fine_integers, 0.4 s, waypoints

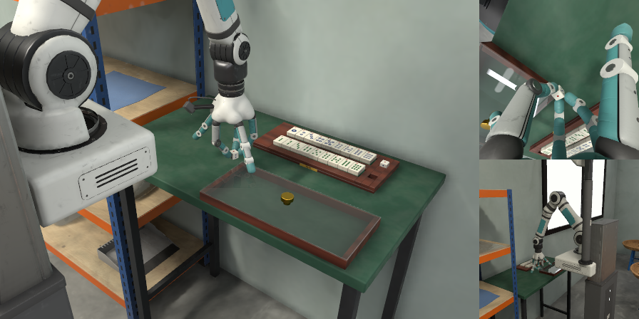R 483 30 55, 1 -3 -100, 99 -13 1, 18, tips 0 -16 146, 106 -34 135, 10 15 147, -10 14 146, -109 -36 132. Base. Camera -209 -632 612, 63 58 -52, 68 -73 1
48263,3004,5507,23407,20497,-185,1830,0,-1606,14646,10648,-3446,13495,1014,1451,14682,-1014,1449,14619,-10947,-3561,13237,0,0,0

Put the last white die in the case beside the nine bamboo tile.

54319,-6395,7507,22709,21402,1012,396,0,-1358,14533,10881,-3556,13267,914,1190,14584,-935,1336,14586,-10939,-3563,13261,14,13,9
